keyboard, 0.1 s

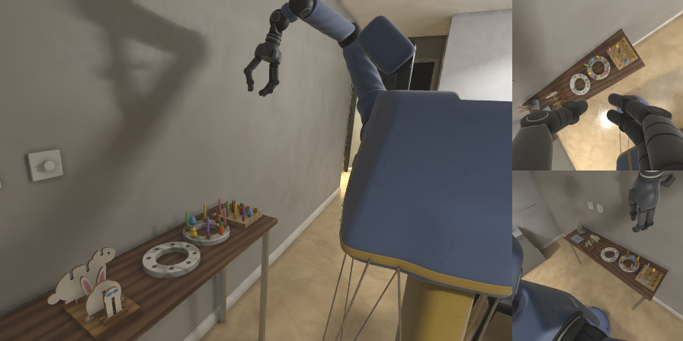R 6 -15 1186, -29 96 -2, 88 27 39, 32, tips 0 -28 176, 15 27 178, -15 27 178. Base. Camera 659, 1 26 96, 100 -3 0

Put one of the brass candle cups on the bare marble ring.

> f21 w11 k1 e4
